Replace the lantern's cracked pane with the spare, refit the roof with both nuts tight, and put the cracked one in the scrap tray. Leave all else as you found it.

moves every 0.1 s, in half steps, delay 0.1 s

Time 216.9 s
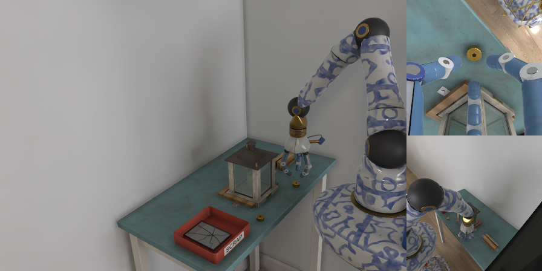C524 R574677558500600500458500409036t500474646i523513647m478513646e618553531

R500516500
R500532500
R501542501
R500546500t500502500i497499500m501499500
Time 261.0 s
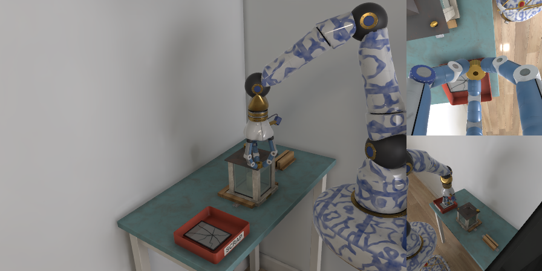C524 R533642516500600500524500403017t500485646i516509646m485509645e602539503

R500492561501430501500
R500498552501442501500
R499506541500454500500i484493491
R501512528500470500500
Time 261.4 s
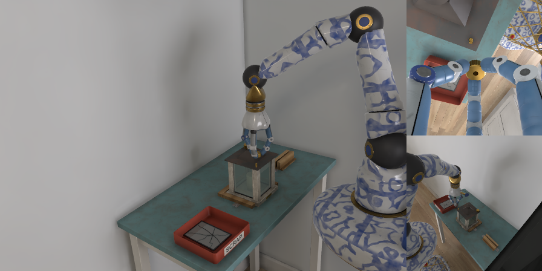C524 R533640529500600500570500429017t500485646i516509646m485509645e605543513

R500516514501486501500
R500512503
hold
hold
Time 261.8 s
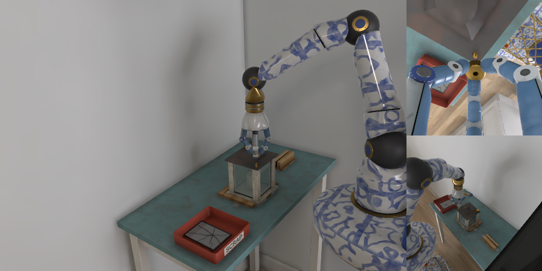C524 R533643533500600500580500439017t500485646i515509646m485509645e605545517

hold
R500502500
R500506503
R500510503i485492492m515493492
R500510503
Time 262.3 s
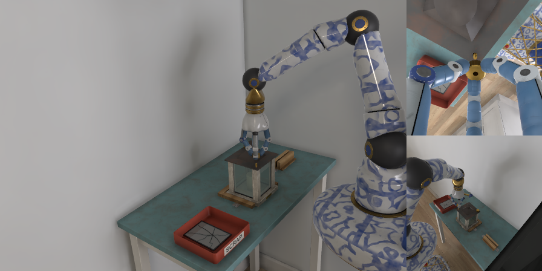C524 R533643533500600500579500439017t500485646i515509646m485509645e604545518

R500510500
R500512500
R501512501
R501510501
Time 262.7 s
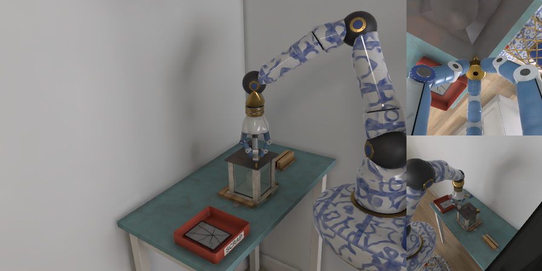C524 R533646533500600500579500439017t500485646i515509646m485509645e604546519

R500510500
R499510499
R500510500
R500510500
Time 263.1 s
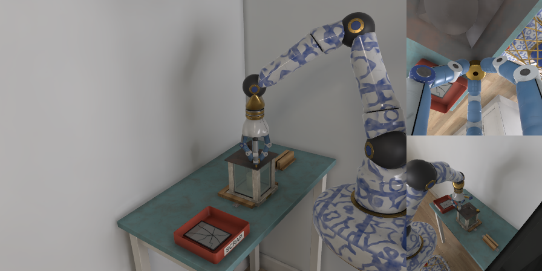C524 R533649533500600500579500439017t500485646i515509646m485509645e603547520

R500510500
R500510500
R501510499
R500508500
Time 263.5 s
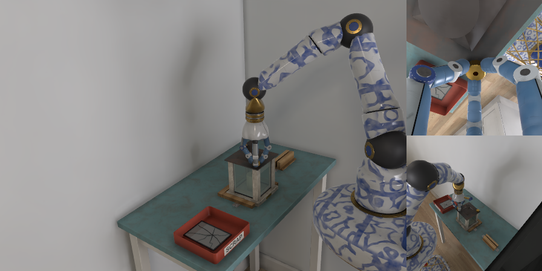C524 R533651533500600500579500439017t500485646i515509646m485509645e602548521

R500500500
hold
hold
Rt500510495i484493491
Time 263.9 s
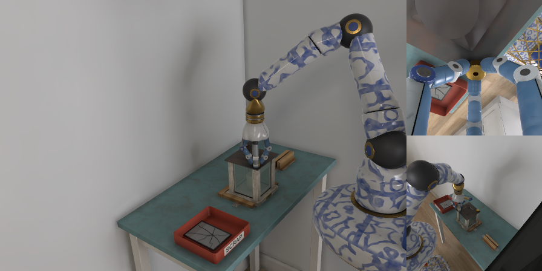C524 R533651533500600500579500439017t500485646i515509645m485509645e602548521

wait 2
R501500501500508500500
R501500501499548499500
R501500501499592499500
R503500500501612499500
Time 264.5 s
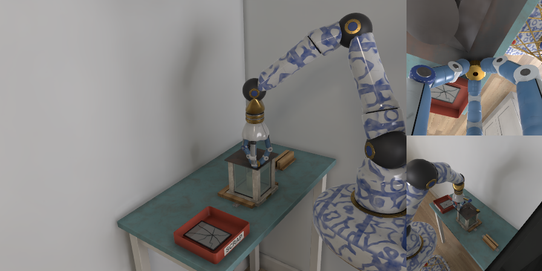C524 R533651533500600500552500415017t500485646i515509645m485509645e600546518

R503500500501614499500
R503500500500614500500
R503500500500616500500
R503500497499618499500
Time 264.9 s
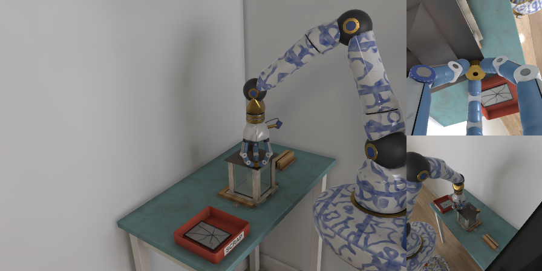C524 R533651533500600500478500402017t500485646i515509645m485509645e598544513

R501500499499616499500
R501502499499614499500
R500502497501614499500
R500500497501616499500i484494492
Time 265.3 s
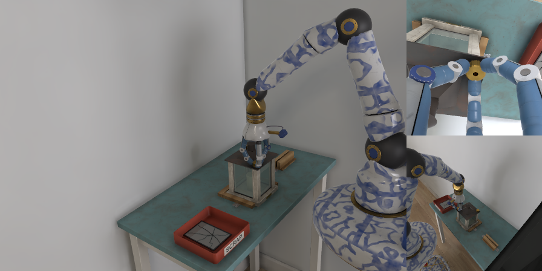C524 R534652533500600500411500455017t500485646i515509645m485509645e595542508

R500500497500616500500
R499502496500614500500
R499502496499614499500
R497502497499616499500
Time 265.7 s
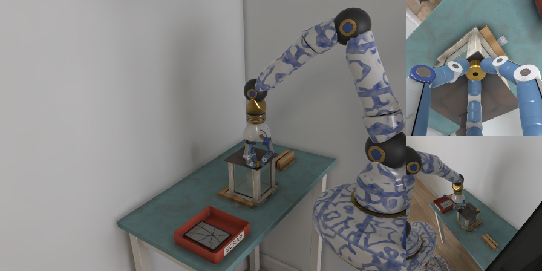C524 R534651533500600500409500541017t500485646i515509645m485509645e593542503

R496502499500614500500
R496500499500616500500e496500493
R497502500500616500500
R497502500500616500500
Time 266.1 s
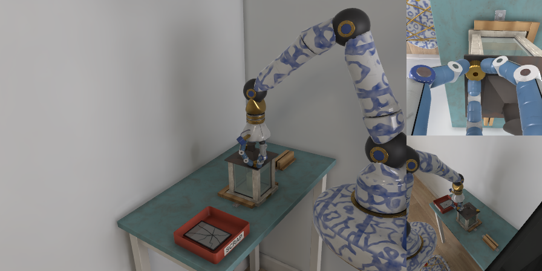C524 R533651532500600500474500597017t500485646i515509645m485509645e591541501

R496500501501616499500
R497502503501616499500
R497502503500616500500
R497502503500614500500
